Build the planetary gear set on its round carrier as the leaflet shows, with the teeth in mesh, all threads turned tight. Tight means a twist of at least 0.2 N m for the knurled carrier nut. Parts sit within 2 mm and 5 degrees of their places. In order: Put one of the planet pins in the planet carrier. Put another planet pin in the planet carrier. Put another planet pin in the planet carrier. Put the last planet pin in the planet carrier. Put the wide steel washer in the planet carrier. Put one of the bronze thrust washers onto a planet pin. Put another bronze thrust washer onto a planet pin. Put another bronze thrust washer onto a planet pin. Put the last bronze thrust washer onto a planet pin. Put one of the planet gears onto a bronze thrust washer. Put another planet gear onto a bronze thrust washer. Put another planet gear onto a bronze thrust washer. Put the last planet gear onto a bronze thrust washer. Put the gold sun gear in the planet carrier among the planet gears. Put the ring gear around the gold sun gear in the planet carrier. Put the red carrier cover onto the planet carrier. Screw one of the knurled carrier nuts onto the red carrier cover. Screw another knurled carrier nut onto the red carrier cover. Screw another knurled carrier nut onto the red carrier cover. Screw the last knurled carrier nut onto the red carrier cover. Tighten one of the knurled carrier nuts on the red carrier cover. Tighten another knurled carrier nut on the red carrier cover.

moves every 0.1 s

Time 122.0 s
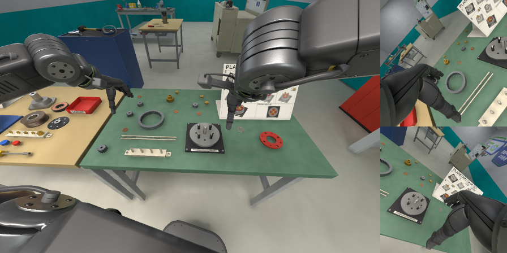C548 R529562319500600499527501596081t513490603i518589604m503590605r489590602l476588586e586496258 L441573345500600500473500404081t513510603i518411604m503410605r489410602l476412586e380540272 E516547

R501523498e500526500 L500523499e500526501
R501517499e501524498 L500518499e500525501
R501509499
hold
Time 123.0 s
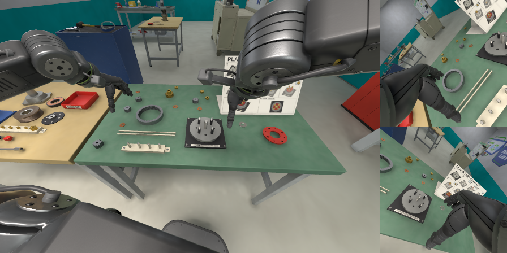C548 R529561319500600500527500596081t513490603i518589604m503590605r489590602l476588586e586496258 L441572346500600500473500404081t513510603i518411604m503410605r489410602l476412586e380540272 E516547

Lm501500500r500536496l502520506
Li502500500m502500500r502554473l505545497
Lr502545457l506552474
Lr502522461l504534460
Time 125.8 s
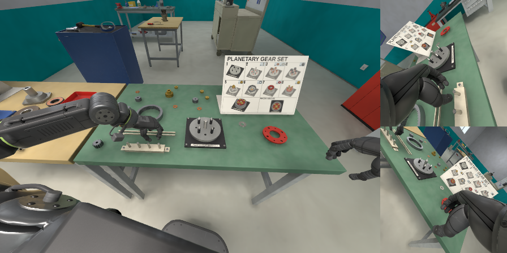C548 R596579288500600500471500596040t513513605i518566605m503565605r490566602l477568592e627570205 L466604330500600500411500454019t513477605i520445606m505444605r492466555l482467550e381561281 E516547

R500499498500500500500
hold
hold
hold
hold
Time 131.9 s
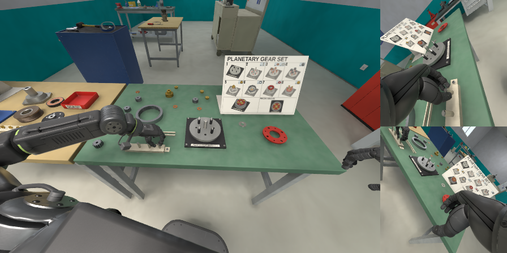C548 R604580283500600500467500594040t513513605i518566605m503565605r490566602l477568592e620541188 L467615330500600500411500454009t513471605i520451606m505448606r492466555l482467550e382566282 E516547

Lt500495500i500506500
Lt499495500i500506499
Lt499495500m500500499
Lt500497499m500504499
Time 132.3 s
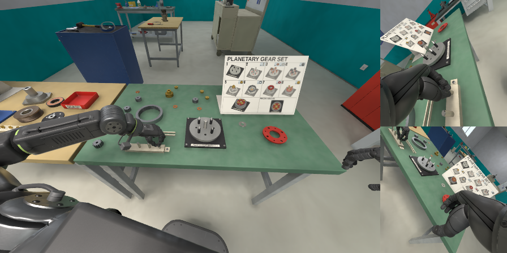C548 R604580283500600500467500594040t513513605i518566605m503565605r490566602l477568592e620541188 L467614330500600500411500454001t513467605i520457605m505448606r492466555l482467550e382566282 E516547

Lt501495497i499502499m500506498r500500498l501500498
hold
Lt500493498i500503500m500507498r500500497
Lt500494498i500504499m500506498l500500498
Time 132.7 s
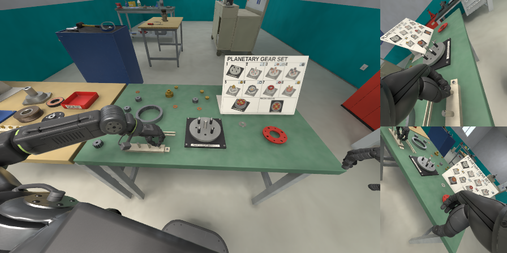C548 R604580283500600500467500594040t513513605i518566605m503565605r490566602l477568592e620541188 L467615330500600500411500454000t513466604i520458605m505449606r492466553l482467548e382566282 E516547

Lr500500498
Li499503499r500500498l500500498
Lt500495499l500499498
L499498499t500496499i499501499m499505498r500499499l500499499
L499491499
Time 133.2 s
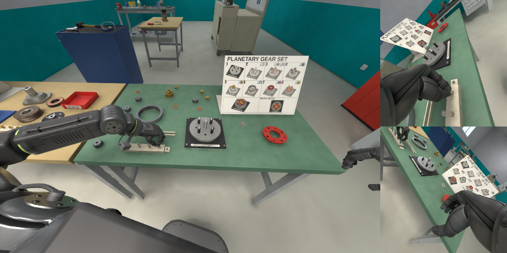C548 R604580283500600500467500594040t513513605i518566605m503565605r490566602l477568592e620541188 L467614330500600500411500454000t513466605i520459605m506449606r492466551l482466545e382566282 E516547

L499482499
L500472499
L502465500
L509458505500498500500t501497499l500501501
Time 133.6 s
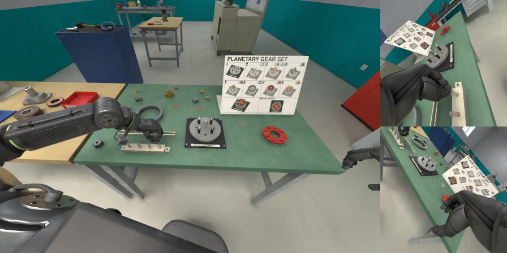C548 R604580283500600500467500594040t513513605i518566605m503565605r490566602l477568592e620541188 L467606330500600500411500454000t512465604i520458605m505454604r492465551l482466545e382564283 E516547

L518454512500496500500e521532531
L529460520500494500500t501496499i499503500e534535547
L539469527500493500500t501496499l501500500e543523556
L546481531500492500500t501497499e547509556
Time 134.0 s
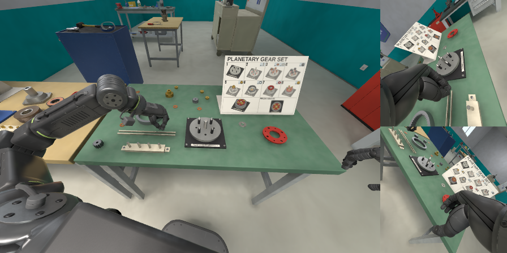C548 R604580283500600500467500594040t513513605i518566605m503565605r490566602l477568592e620541188 L476592336501600500414500448000t512464604i520458606m505454604r492465551l482467546e392574296 E516547

L549489533500491500500e545497550
L550496533501490500500e544489544
L550499533501490500500e543482539
L550500534501490500500e541479534
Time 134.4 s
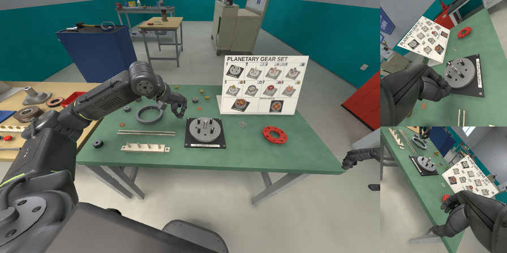C548 R604580283500600500467500594040t513513605i518566605m503565605r490566602l477568592e620540188 L493590348500600499421499439000t512464604i520458605m505454604r492465551l482466546e408572313 E516547

L549501535502490499500e542474530
L549504534502490499500e543474526
L546510533502490499500e543474522
L536523526501492499500e535489515
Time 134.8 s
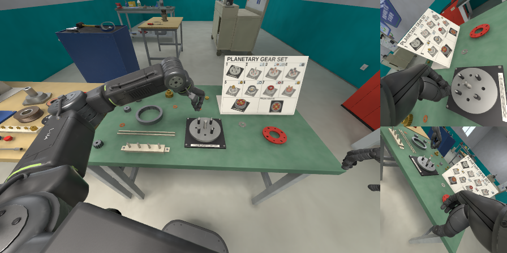C548 R604580283500600500467500594040t513513605i518566605m503565605r490566602l477568592e619540188 L511591360499600499428499430000t512464604i520458605m505454604r492465551l482466546e423563323 E516547

L525535518501494499500
L512537510
L504531504
L499520500
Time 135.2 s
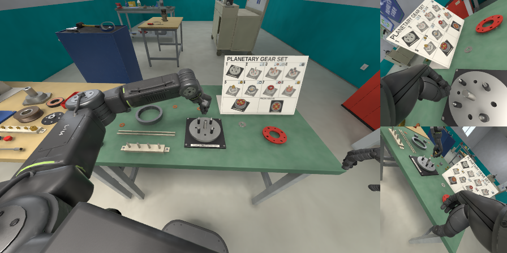C548 R604580283500600500467500594040t513513605i518566605m503565605r490566602l477568592e619540187 L518602365500600500432500427000t512464604i520458605m505454604r492465551l482466546e430565325 E516547

hold
hold
hold
hold
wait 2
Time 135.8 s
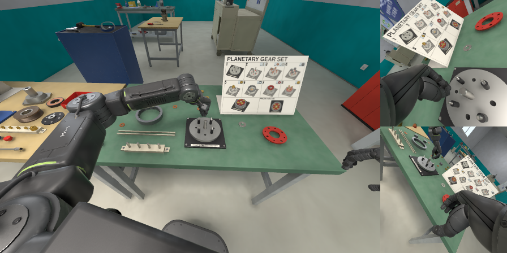C548 R604580283500600500467500594040t513513605i518566605m503565605r490566602l477568592e619540187 L518605365500600500432500427000t512464604i520458605m505454604r492465551l482466546e430566325 E516547

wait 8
L495492497500501500500t501498499i500501499m500499500r500500501
L488486492500502500500t500504500i501494501m500495501r500500502l500500501
L473487482500505500500t500510501i501488501m501492501r500501504l500501502
L458493473500508500500t500512501i500488500m500491501r500501504l500501502
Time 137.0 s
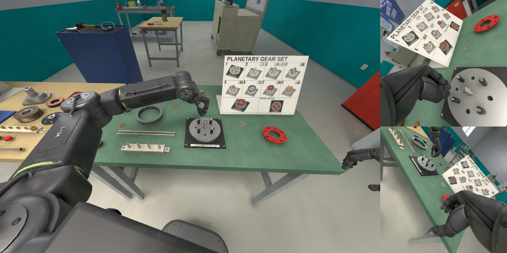C548 R604580283500600500467500594040t513513605i518566605m503565605r490566602l477568592e619540187 L514601363500600500430500428003t512467604i521454606m505450605r492466553l482467547e425565323 E516547

R498499499 L447498466500510500500i499491499l500501502
L443499464500511500500m500497500
L442500462499511500500l500500501e443493461
L442500462499511500500l500500501e446490456
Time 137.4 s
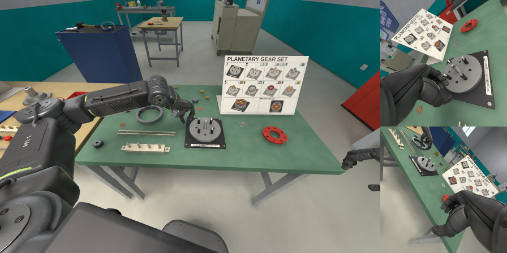C548 R604580283500600500467500594040t513513605i518566605m503565605r490566602l477568592e620540188 L496601351501600501422501437019t512476605i520445605m505444605r492467555l482468549e406564313 E516547

L442500462499511500500
L442500462499512501500
L444501463499511501500
L448503466499510501500
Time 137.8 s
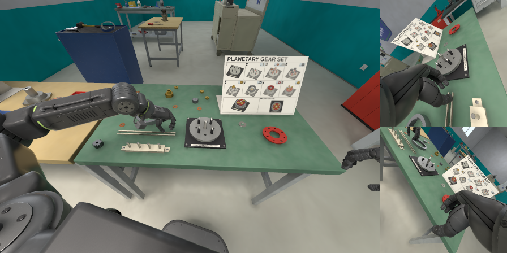C548 R604580283500600500467500594040t513513605i518566605m503565605r490566602l477568592e620540188 L476601338501600501414501449020t512477605i520445605m505444605r492466555l482468550e388560294 E516547

L462510475499508500500
L477516485
L490515493
hold
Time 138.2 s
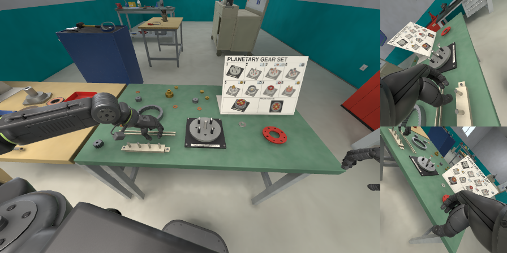C548 R604580283500600500467500594040t513513605i518566605m503565605r490566602l477568592e620541188 L466605332501600501411501455020t512477605i520445605m505444605r492466555l482468550e381558282 E516547

hold
hold
hold
L503507498
L506515498
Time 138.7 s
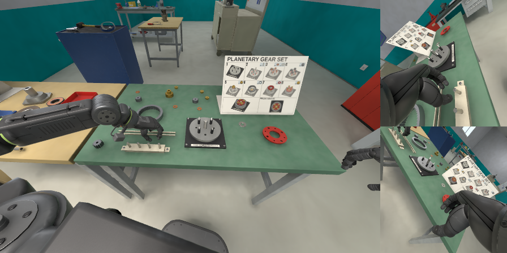C548 R604580283500600500467500594040t513513605i518566605m503565605r490566602l477568592e620541188 L466607331501600500411501455020t512477605i520445605m505444605r492466555l482468550e381558282 E516547

L506520498
L505520498500500500500
L502519498
L501516498
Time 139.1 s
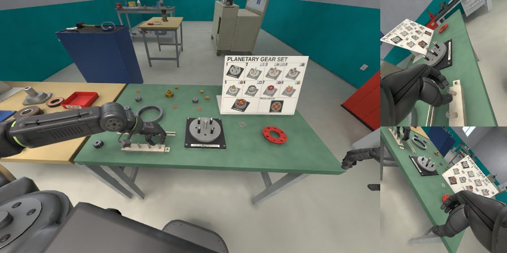C548 R604580283500600500467500594040t513513605i518566605m503565605r490566602l477568592e620541188 L468614331500600500411500455020t512477605i520445605m505444605r492466555l482468550e382560284 E516547

L500511499
hold
hold
Lt500497500i500502500m500502500
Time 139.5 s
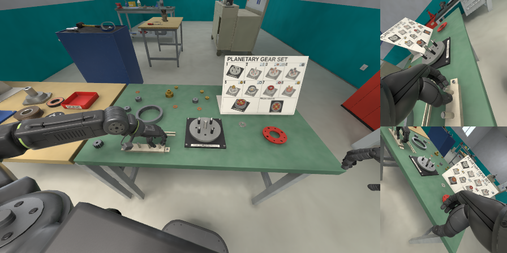C548 R604580283500600500467500594040t513513605i518566605m503565605r490566602l477568592e620541188 L468617331500600500411500455020t512477605i520445605m505444605r492466555l482468550e383561285 E516547

Lt500494500i500504500m500505500
hold
Lt500495500i500504500m500505500
Lt500495500i500504500m500505500
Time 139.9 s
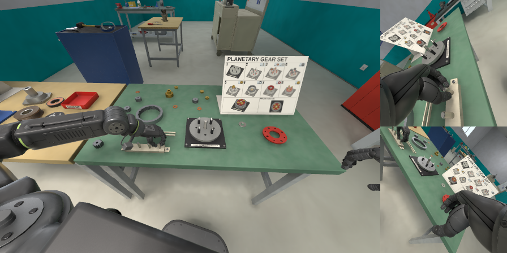C548 R604580283500600500467500594040t513513605i518566605m503565605r490566602l477568592e620541188 L468617331500600500411500455009t512471605i520449605m505450605r492466555l482468550e383561285 E516547

Lt500495500i500504500m500505500
Lt500495500i500504500m500505500
Lt500499500i500505500m500501500
Lt500495498i500501499m500502499
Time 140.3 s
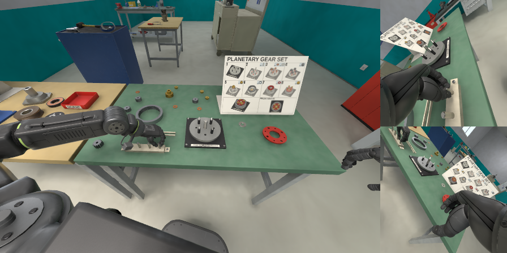C548 R604580283500600500467500594040t513513605i518566605m503565605r490566602l477568592e620541188 L468617331500600500411500455004t512469605i520453606m505453606r492466555l482468550e383561285 E516547

Lt501492497i499502499m500503498r500500498l500499498
Li499501499l501500498
Li499503499m500504498r500500497
Ll500499498
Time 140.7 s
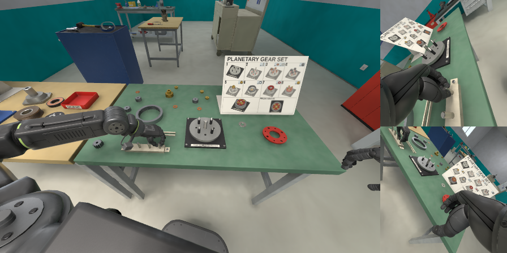C548 R604580283500600500467500594040t513513605i518566605m503565605r490566602l477568592e620541188 L468617331500600500411500455003t513468605i520451605m506453605r492467553l483468548e383561285 E516547

Lr500500498l500499498
hold
hold
L499490499t500493498i500504499r500499499
L500479499l500499499
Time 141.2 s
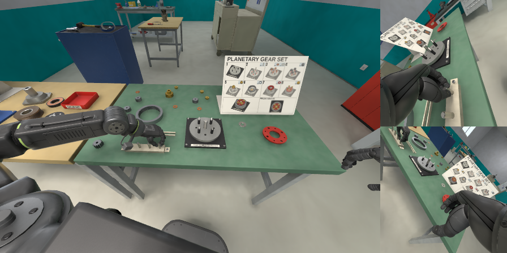C548 R604580283500600500467500594040t513513605i518566605m503565605r490566602l477568592e620541188 L468616331500600500411500455003t513468605i520452605m506453605r492466551l482466546e383561285 E516547

L501466500r500499499
L504458502r499499499
L514453509500497500500
L526453518500495500500
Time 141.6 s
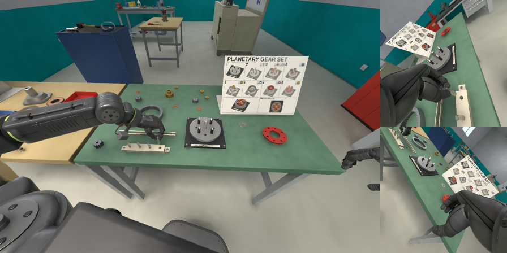C548 R604580283500600500467500594040t513513605i518566605m503565605r490566602l477568592e620541188 L469603332500600500411500454002t513467605i521452605m506453605r491465550l482466545e383559286 E516547

L539462527500492500500e531500550
L547474533500491500500
L552486536500490500500
L555494537501489500500
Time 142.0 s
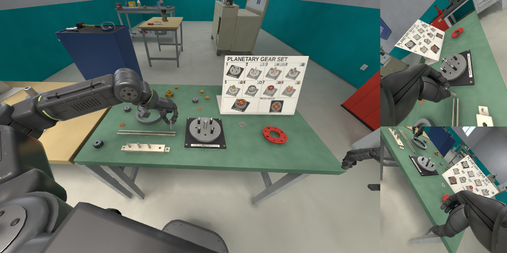C548 R604580283500600500467500594040t513513605i518566605m503565605r490566602l477568592e620541188 L484592343500600499416499445002t513467605i521452605m506453605r491465550l482465545e396559304 E516547

L556499537501489500500
L556500537501488500500
L555502537501489500500
L553507537502489499500e557500529
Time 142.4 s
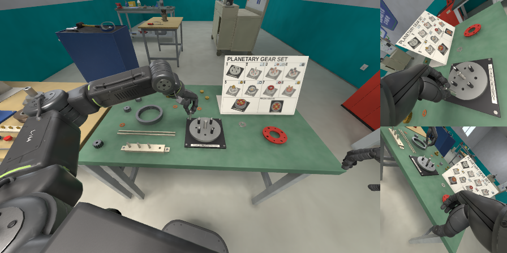C548 R604580283500600500467500594040t513513605i518566605m503565605r490566602l477568592e620540188 L504592356499600498425498434002t513467605i521452605m506453605r491465550l482465545e416561320 E516547

L545521531502491499500e547507520
L534534524502493499500e538514513
L519539513e522517506
L507534506e509517501
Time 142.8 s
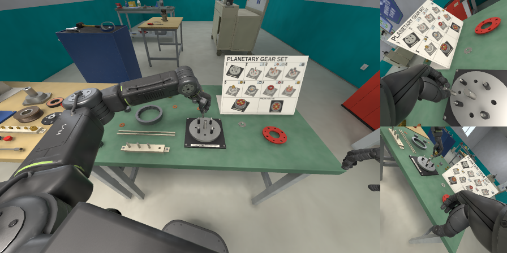C548 R604580283500600500467500594040t513513605i518566605m503565605r490566602l477568592e619540187 L517601366500600499431499428002t513467605i521452605m506453605r491465550l482465545e430564325 E516547

L500522501501499500500e501511499
hold
hold
Lt502493498i498505498r500500499
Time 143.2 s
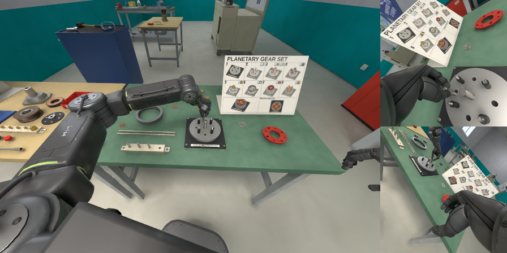C548 R604580283500600500467500594040t513513605i518566605m503565605r490566602l477568592e619540187 L518606366500600500432500427002t513467605i521452605m506453605r491465550l482465545e430566325 E516547

hold
hold
hold
hold
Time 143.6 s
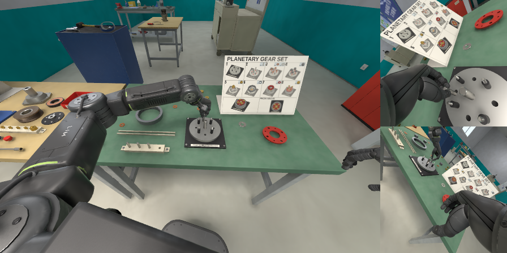C548 R604580283500600500467500594040t513513605i518566605m503565605r490566602l477568592e619540187 L518606366500600500432500427002t513468605i520452605m506454605r491465550l482465545e430566325 E516547

hold
hold
L502499501500499499500
L504499502
L504499501501499499500
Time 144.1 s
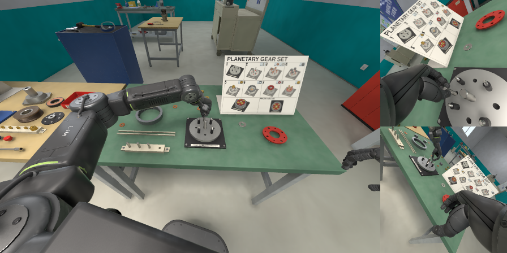C548 R604580283500600500467500594040t513513605i518566605m503565605r490566602l477568592e619540188 L519606367500600500432500427002t513468605i520452605m506454605r491465550l482465545e431567325 E516547

L502499500
hold
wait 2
L499501499
L499503499t500493498i499504499m499502500
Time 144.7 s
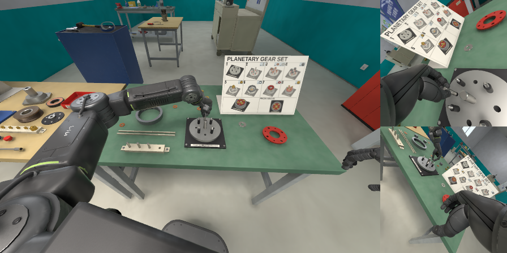C548 R604580283500600500467500594040t513513605i518566605m503565605r490566602l477568592e619540187 L519606367501600501432501426002t513468605i520452605m506454605r491465550l482465545e431567325 E516547

L500504499
L499505499
L499506499t500495499m500502499
L499506499r500500501
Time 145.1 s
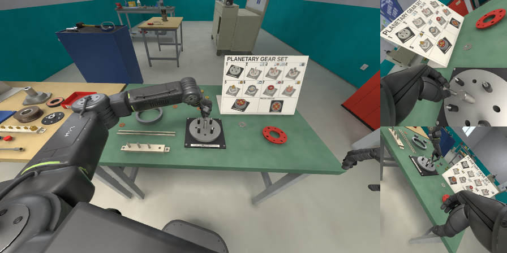C548 R604580283500600500467500594040t513513605i518566605m503565605r490566602l477568592e619540187 L519608367501600501432501426002t512467605i520452606m505453606r491465550l482465545e431568325 E516547

L499506499l500501501
L499505499t501494498
L499504499
hold
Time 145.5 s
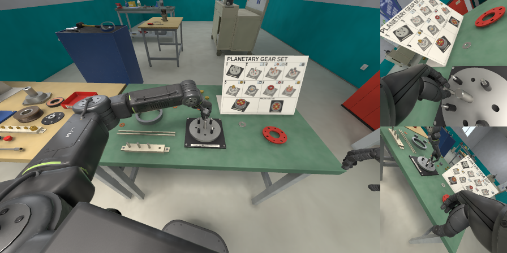C548 R604580283500600500467500594040t513513605i518566605m503565605r490566602l477568592e619540187 L519611367501600500432501426002t512468605i520452606m505453606r491465551l482466546e431569325 E516547

hold
hold
Lt501496499i500503499
Lt500499500i500501500m500501500
Lt500501500i500499500m500499500
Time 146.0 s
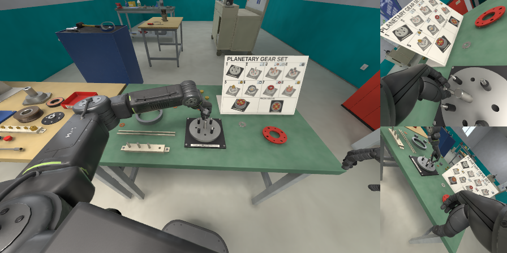C548 R604580283500600500467500594040t513513605i518566605m503565605r490566602l477568592e619540187 L520611367501600501432501426003t512468605i520452606m505453606r491465551l482466546e431569325 E516547

Lt500501500i499498500m500498500
Lt500502500i499498500m500498500
Lt500502500i500497500m500497500
Lt500506500i500495500m500494500r500500501l500500501
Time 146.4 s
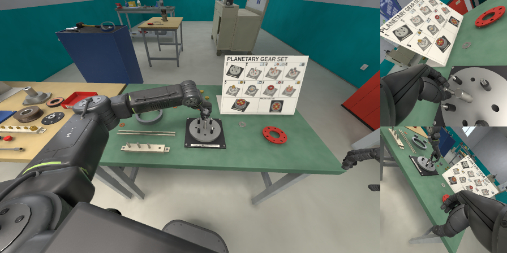C548 R604580283500600500467500594040t513513605i518566605m503565605r490566602l477568592e619540188 L520611367501600501432501426008t512471605i519449606m505450606r491465551l482466546e431569325 E516547

Li500496500m500496500r500501502
L499500500t500503500i500499500r500501503l500500501
Ll500500501
Lt500500499l501500501
Lr500500502l501500501
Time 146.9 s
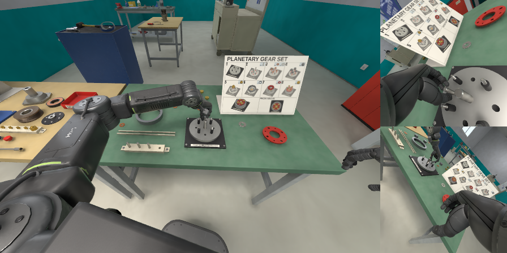C548 R604580283500600500467500594040t513513605i518566605m503565605r490566602l477568592e619540187 L520611367501600501432501426015t512474605i519447606m505447606r491466554l482467547e432569325 E516547

Ll501500501
Ll500500501
Ll500500501
Ll500500501
L499498499
L499489499
L498479499l500500501
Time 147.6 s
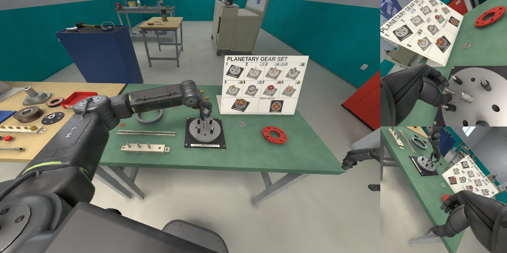C548 R604580283500600500467500594040t513513605i518566605m503565605r490566602l477568592e619540187 L520610367501600501432501426015t512475604i519447606m505447606r491466555l482467549e432569325 E516547

L495470497
L489468493t500502500i500498499m500497499
L473475484500502500500l501501500
L456486476499503500500i500498500
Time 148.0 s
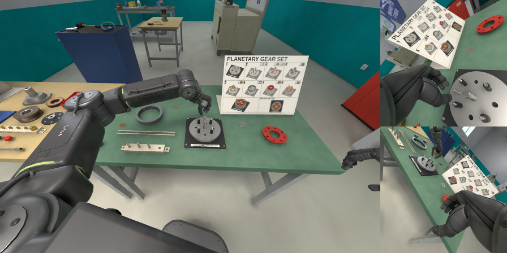C548 R604580283500600500467500594040t513513605i518566605m503565605r490566602l477568592e619540187 L516600365501600501432501427018t512476604i519446605m505445605r491466555l482467550e427564324 E516547

L444495469499505500500e443494475
L440499467499505500500
L440500466499505501500
L440500466499505501500
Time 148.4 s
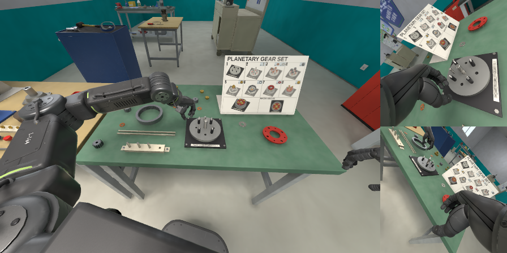C548 R604580283500600500467500594040t513513605i518566605m503565605r490566602l477568592e620540188 L497599354501600501428502431020t512477604i520445606m505444605r491466555l482467550e408563314 E516547

L440500466499505501500
L440500466499505501500
L440500466499505501500
L441501466499505500500
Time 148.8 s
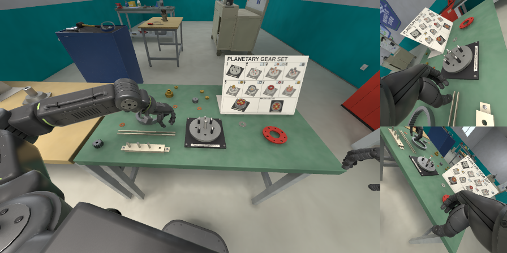C548 R604580283500600500467500594040t513513605i518566605m503565605r490566602l477568592e620540188 L476599342500600501424501435020t512477604i520445606m505444605r491466555l482467550e389560296 E516547

L443505467499504500500
L449510470499504500500
L464517479
L481521488
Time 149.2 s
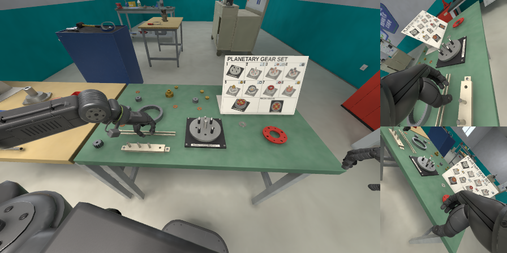C548 R604580283500600500467500594040t513513605i518566605m503565605r490566602l477568592e620541188 L458602333501600501421501439020t512477604i520445606m505444605r491466555l482467550e379555275 E516547

L493517496
hold
hold
hold
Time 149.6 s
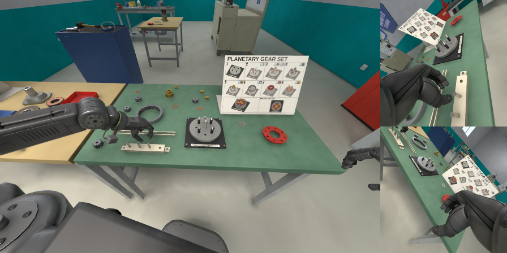C548 R604580283500600500467500594040t513513605i518566605m503565605r490566602l477568592e620541188 L456606332500600500421501439020t512477604i520445606m505444605r491466555l482467550e378555273 E516547

hold
hold
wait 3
L500508499
L501516499
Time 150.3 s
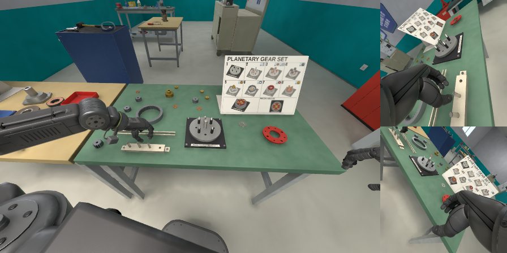C548 R604580283500600500467500594040t513513605i518566605m503565605r490566602l477568592e620541188 L456607332500600500421500439020t512477604i520445606m505444605r491466555l482467550e378555273 E516547

L500521499
L500520499500501500500
L500518498
L500516498
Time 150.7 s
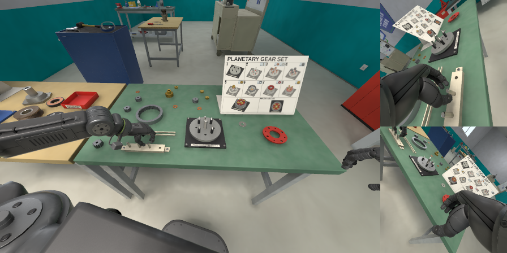C548 R604580283500600500467500594040t513513605i518566605m503565605r490566602l477568592e620541188 L457615331500600500420500439020t512477604i520445606m505444605r491466555l482467550e379556275 E516547

hold
L499504499
hold
Lt501497501i500503500m500502501
L500500499t501495501i500506500m500504501
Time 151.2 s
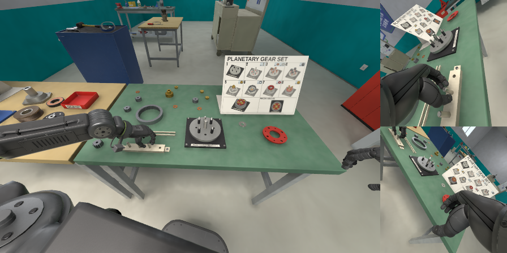C548 R604580283500600500467500594040t513513605i518566605m503565605r490566602l477568592e620541188 L457617331500600500420500439019t512476604i520445606m505444605r491466555l482467550e379557275 E516547

Lt500495500m500504500
Lt500493500i500506500m500506500
Lt500493500i500506500m500506500
Lt500494500i500506500
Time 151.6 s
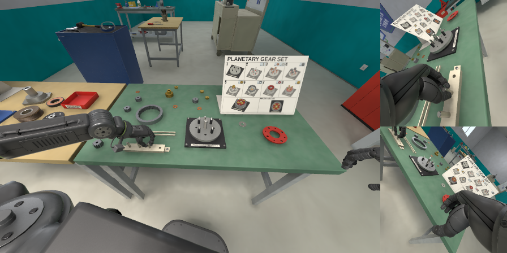C548 R604580283500600500467500594040t513513605i518566605m503565605r490566602l477568592e620541188 L457617331500600500420500439005t513469605i520452606m505451606r491466555l482467550e379557275 E516547

Lt500497499i500506499m500506499
Lt500494498i500503499m500502499
Lt501491497m500503498r500500498l500500498
hold
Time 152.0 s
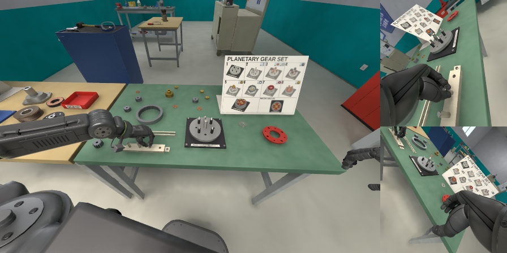C548 R604580283500600500467500594040t513513605i518566605m503565605r490566602l477568592e620541188 L457617331500600500420500439002t513468605i520455606m505452606r492466555l482467549e379557275 E516547

Li499503499m500505498r500500497
Ll501500498
hold
Lr500500498
